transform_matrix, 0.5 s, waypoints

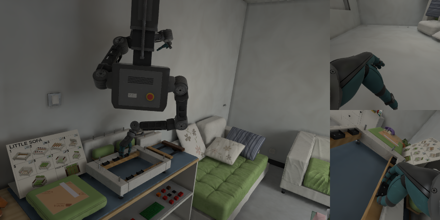R 139 88 116, -1 -1 -100, -75 66 0, 42, tips 17 18 124, 23 76 125, 6 75 124, -10 43 56. L 530 -138 911, 67 51 -54, -71 65 -27, 96, tips 15 12 123, 21 -106 124, 4 -106 125, -13 -107 122. Base. Camera -1346 -55 864, 97 -8 -25, -6 -99 9
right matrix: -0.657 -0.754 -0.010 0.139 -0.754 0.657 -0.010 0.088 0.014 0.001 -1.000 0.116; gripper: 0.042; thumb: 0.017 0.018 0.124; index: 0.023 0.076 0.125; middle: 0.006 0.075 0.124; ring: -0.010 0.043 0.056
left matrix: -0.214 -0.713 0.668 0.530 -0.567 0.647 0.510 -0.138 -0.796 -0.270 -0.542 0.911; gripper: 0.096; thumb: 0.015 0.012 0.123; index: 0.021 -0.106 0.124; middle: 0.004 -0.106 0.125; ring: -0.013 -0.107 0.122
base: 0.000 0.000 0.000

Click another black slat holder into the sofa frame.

right matrix: -0.658 -0.753 -0.009 0.139 -0.753 0.658 -0.012 0.087 0.015 -0.001 -1.000 0.115; gripper: 0.057; thumb: 0.016 0.011 0.124; index: 0.023 0.082 0.125; middle: 0.006 0.082 0.125; ring: -0.010 0.041 0.063
left matrix: -0.214 -0.713 0.668 0.529 -0.567 0.647 0.509 -0.138 -0.795 -0.270 -0.543 0.912
